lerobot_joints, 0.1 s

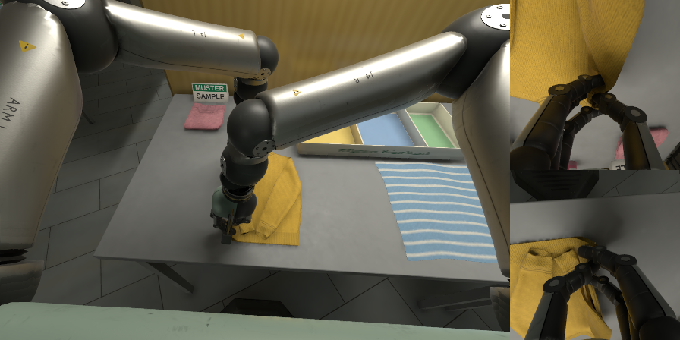R joints 105 8 -101 120 -64 4 114, 349 78 63, -1 20 -98, 0 98 20, 0, tips 0 -2 143, 23 -12 140, 0 12 149, -23 -9 142. L joints 111 5 -122 79 -72 23 71, 583 67 64, 1 13 -99, 0 99 13, 0, tips 0 4 144, 23 5 143, 0 -13 149, -23 9 141. Torso joints 659. Base. Head 3 52. Camera 130 4 558, 61 3 -79, 5 -100 0
{"right_j1.pos": 105.2, "right_j2.pos": 7.5, "right_j3.pos": -101.3, "right_j4.pos": 120.5, "right_j5.pos": -63.7, "right_j6.pos": 4.3, "right_j7.pos": 113.8, "right_grip.pos": 0, "right_thumb_x.pos": 0.0, "right_thumb_y.pos": -2.2, "right_thumb_z.pos": 142.8, "right_index_x.pos": 23.0, "right_index_y.pos": -12.0, "right_index_z.pos": 140.1, "right_middle_x.pos": 0.0, "right_middle_y.pos": 11.9, "right_middle_z.pos": 149.0, "right_ring_x.pos": -23.0, "right_ring_y.pos": -8.7, "right_ring_z.pos": 142.3, "left_j1.pos": 111.0, "left_j2.pos": 5.0, "left_j3.pos": -121.8, "left_j4.pos": 79.4, "left_j5.pos": -71.8, "left_j6.pos": 23.1, "left_j7.pos": 71.2, "left_grip.pos": 0, "left_thumb_x.pos": 0.0, "left_thumb_y.pos": 3.9, "left_thumb_z.pos": 144.2, "left_index_x.pos": 23.0, "left_index_y.pos": 5.2, "left_index_z.pos": 142.9, "left_middle_x.pos": 0.0, "left_middle_y.pos": -12.8, "left_middle_z.pos": 149.5, "left_ring_x.pos": -23.0, "left_ring_y.pos": 8.8, "left_ring_z.pos": 141.0, "t1.pos": 658.8, "forward.pos": 0.0, "left.pos": 0.0, "turn_left.pos": 0.0, "pan.pos": 2.9, "tilt.pos": 52.0}

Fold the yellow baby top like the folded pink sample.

{"right_j1.pos": 104.1, "right_j2.pos": 11.2, "right_j3.pos": -101.9, "right_j4.pos": 123.2, "right_j5.pos": -61.1, "right_j6.pos": 1.6, "right_j7.pos": 112.4, "right_grip.pos": 0, "right_thumb_x.pos": 0.0, "right_thumb_y.pos": 16.1, "right_thumb_z.pos": 131.0, "right_index_x.pos": 23.0, "right_index_y.pos": -11.8, "right_index_z.pos": 140.5, "right_middle_x.pos": 0.0, "right_middle_y.pos": -9.7, "right_middle_z.pos": 139.7, "right_ring_x.pos": -23.0, "right_ring_y.pos": -12.5, "right_ring_z.pos": 140.1, "left_j1.pos": 110.7, "left_j2.pos": 1.8, "left_j3.pos": -122.6, "left_j4.pos": 76.9, "left_j5.pos": -73.2, "left_j6.pos": 23.9, "left_j7.pos": 71.1, "left_grip.pos": 0, "left_thumb_x.pos": 0.0, "left_thumb_y.pos": -19.1, "left_thumb_z.pos": 129.4, "left_index_x.pos": 23.0, "left_index_y.pos": 10.6, "left_index_z.pos": 139.9, "left_middle_x.pos": 0.0, "left_middle_y.pos": 10.0, "left_middle_z.pos": 139.4, "left_ring_x.pos": -23.0, "left_ring_y.pos": 10.1, "left_ring_z.pos": 140.2, "t1.pos": 659.3, "forward.pos": 0.0, "left.pos": 0.0, "turn_left.pos": 0.0, "pan.pos": 3.0, "tilt.pos": 52.0}
